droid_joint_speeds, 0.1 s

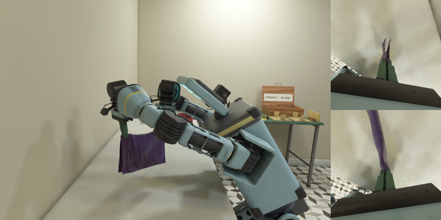R joints 144 7 -71 91 -74 104 46, 431 40 286, 11 10 -99, 68 -73 0, 3. L joints 148 24 -90 61 -65 111 -94, 580 178 286, -12 -9 -99, 69 -73 -2, 3. Torso joints 315. Base. Camera 302 1169 597, 10 -98 -19, -99 -11 3

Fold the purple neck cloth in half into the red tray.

[0.00, -0.01, -0.01, -0.02, -0.01, 0.00, -0.01, 1.00, -0.01, 0.00, 0.00, -0.02, -0.01, 0.00, -0.02, 1.00, 0.000, 0.010, -0.075, -0.05]
